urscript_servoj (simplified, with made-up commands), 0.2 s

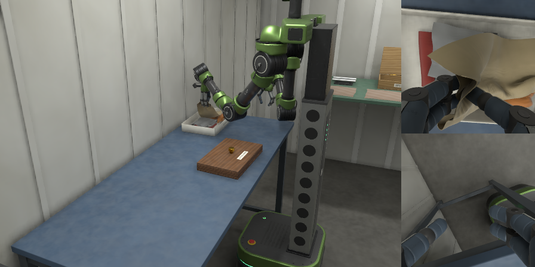R joints 63 -6 133 28 -96 144, 285 -505 923, 1 0 -100, -96 28 -1, 50, tips 0 -34 145, 12 33 147, -12 33 147. L joints -29 33 92 34 -100 134, 553 -113 992, 0 0 -100, 1 -100 0, 0, tips 0 4 142, 12 -7 146, -12 -7 145. Torso joints 604. Base. Camera -350 1886 1690, 40 -84 -38, -91 -42 -1
right: servoj([1.1020, -0.1010, 2.3234, 0.4966, -1.6782, 2.5217])
right: rq_move(154)
right: set_thumb([0.000, -0.034, 0.145])
right: set_index([0.012, 0.033, 0.147])
right: set_middle([-0.012, 0.033, 0.147])
left: servoj([-0.5089, 0.5755, 1.6028, 0.5996, -1.7462, 2.3338])
left: rq_move(255)
left: set_thumb([0.000, 0.004, 0.142])
left: set_index([0.012, -0.007, 0.146])
left: set_middle([-0.012, -0.007, 0.145])
set_torso([0.604])
set_base([0.000, 0.000, 0.0000])

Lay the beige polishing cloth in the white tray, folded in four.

right: servoj([1.1027, -0.1010, 2.3217, 0.4970, -1.6772, 2.5207])
right: rq_move(153)
right: set_thumb([0.000, -0.034, 0.146])
left: servoj([-0.5419, 0.6107, 1.5634, 0.5575, -1.7559, 2.3510])
left: set_thumb([0.000, -0.009, 0.135])
left: set_index([0.012, 0.006, 0.139])
left: set_middle([-0.012, 0.005, 0.139])
set_base([0.000, 0.000, 0.0001])
